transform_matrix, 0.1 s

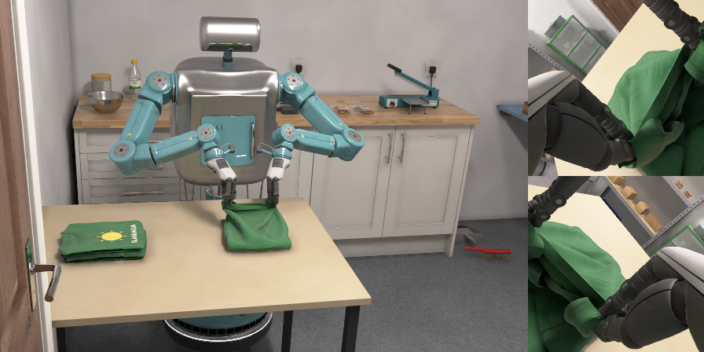R 457 -48 95, 14 4 -99, 95 27 14, 0, tips 14 37 125, 22 49 125, 3 46 125. L 462 95 94, 13 -4 -99, -93 35 -14, 0, tips 15 -37 125, 21 -50 126, 3 -46 125. Base. Camera 2229 -354 856, -91 22 -35, 21 98 5
right matrix: -0.277 0.951 0.136 0.457 0.961 0.274 0.042 -0.048 0.003 0.142 -0.990 0.095; gripper: 0.000; thumb: 0.014 0.037 0.125; index: 0.022 0.049 0.125; middle: 0.003 0.046 0.125
left matrix: -0.350 -0.927 0.132 0.462 -0.937 0.347 -0.045 0.095 -0.004 -0.139 -0.990 0.094; gripper: 0.000; thumb: 0.015 -0.037 0.125; index: 0.021 -0.050 0.126; middle: 0.003 -0.046 0.125
base: 0.000 0.000 0.000

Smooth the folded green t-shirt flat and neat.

right matrix: -0.276 0.955 0.112 0.441 0.961 0.274 0.033 -0.047 0.000 0.117 -0.993 0.080; thumb: 0.018 0.065 0.112; index: 0.019 0.031 0.116; middle: 0.005 0.039 0.120
left matrix: -0.349 -0.931 0.106 0.445 -0.937 0.348 -0.037 0.095 -0.002 -0.112 -0.994 0.079; thumb: 0.018 -0.066 0.112; index: 0.019 -0.030 0.117; middle: 0.005 -0.038 0.121
